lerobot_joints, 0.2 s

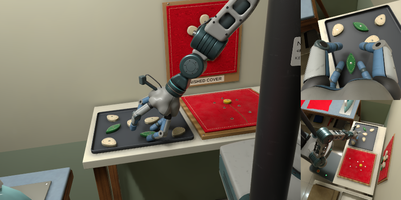R joints 33 -100 29 118 -10 -4 121, 342 395 26, 8 62 -78, 64 -63 -44, 69, tips 0 -45 157, 45 0 157, 0 43 157, -43 0 157. Torso joints 539. Camera -361 307 409, 92 8 -38, 5 -100 -8
{"j1.pos": 32.7, "j2.pos": -99.7, "j3.pos": 29.1, "j4.pos": 117.6, "j5.pos": -9.9, "j6.pos": -4.3, "j7.pos": 121.4, "grip.pos": 43, "thumb_x.pos": 0.0, "thumb_y.pos": -44.8, "thumb_z.pos": 157.1, "index_x.pos": 45.4, "index_y.pos": 0.0, "index_z.pos": 157.4, "middle_x.pos": 0.0, "middle_y.pos": 43.2, "middle_z.pos": 156.8, "ring_x.pos": -43.0, "ring_y.pos": 0.0, "ring_z.pos": 156.7, "t1.pos": 538.6}

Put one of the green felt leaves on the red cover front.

{"j1.pos": 32.6, "j2.pos": -99.6, "j3.pos": 30.0, "j4.pos": 117.7, "j5.pos": -10.0, "j6.pos": -5.1, "j7.pos": 121.2, "grip.pos": 46, "thumb_x.pos": 0.0, "thumb_y.pos": -44.8, "thumb_z.pos": 157.1, "index_x.pos": 45.5, "index_y.pos": 0.0, "index_z.pos": 157.4, "middle_x.pos": 0.0, "middle_y.pos": 47.6, "middle_z.pos": 158.5, "ring_x.pos": -48.3, "ring_y.pos": 0.0, "ring_z.pos": 158.4, "t1.pos": 538.1}
